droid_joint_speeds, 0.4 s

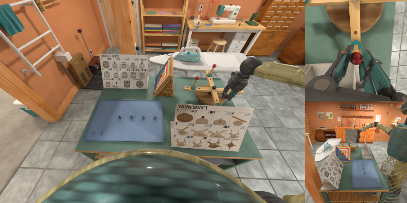R joints 121 70 49 110 93 72 -123, 675 -459 1004, 7 0 -100, -35 -94 -2, 27. Torso joints 721. Base. Head 3 50. Camera 126 4 1565, 64 4 -77, 6 -100 0

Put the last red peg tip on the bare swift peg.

[0.01, -0.03, 0.01, -0.06, 0.10, 0.07, -0.06, 0.99, 0.000, 0.000, 0.000, 0.000, 0.00, 0.00]
